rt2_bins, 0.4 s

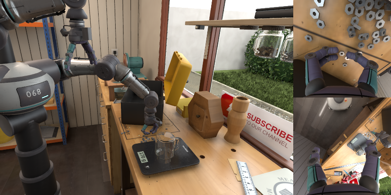R 325 23 357, 0 0 -100, 0 100 0, 83, tips 0 -50 96, 8 49 97, -8 49 97. L 421 294 2, 0 0 -100, -45 -89 0, 13, tips 0 12 84, 8 -12 85, -8 -12 85. Camera 722 -346 462, -42 83 -37, 89 46 3

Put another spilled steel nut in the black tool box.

0 128 128 128 128 128 128 0 128 128 128 128 128 128 128 128 128 128 128 125 128 128 128 218 128 127 128 128 128 128 128 129 128
